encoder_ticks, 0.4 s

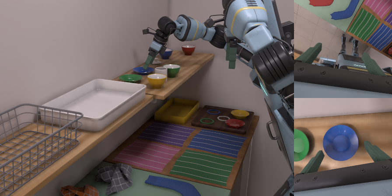R joints -37 146 74 70 -82 81 40, 656 -271 408, 42 -3 -91, -10 -100 -1, 110. L joints 163 40 -85 100 -40 115 -106, 313 189 542, 0 0 -100, 0 -100 0, 110. Torso joints 446. Base. Camera 451 1475 842, 11 -94 -33, -99 -12 0
1625,3712,2895,2841,1111,2972,2504,110,3902,2499,1076,3191,1587,3360,846,110,446,0,0,2048

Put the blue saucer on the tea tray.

1600,3711,2924,2851,1085,2978,2519,110,3902,2499,1076,3191,1587,3359,846,110,446,0,0,2048
